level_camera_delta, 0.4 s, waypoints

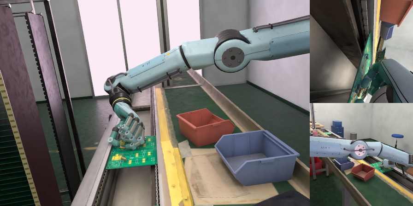R -123 299 567, -40 54 -74, 88 1 -48, 12, tips 16 27 106, 18 64 108, 6 44 74, -10 40 66, -22 39 59. Camera 302, -3 30 95, 100 10 0

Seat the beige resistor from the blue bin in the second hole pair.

R500501500500500500494t502503500i501497500m500500500r500500500l500500499
